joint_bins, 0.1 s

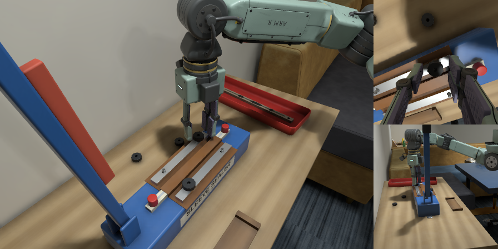R joints 39 105 -77 101 -73 99 80, 695 118 102, 0 0 -100, -25 -97 0, 39. Torso joints 539. Base. Camera 394 417 461, 58 -51 -63, -67 -74 -2

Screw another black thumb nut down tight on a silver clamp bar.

125 129 130 120 128 132 111 83 128 128 128 128
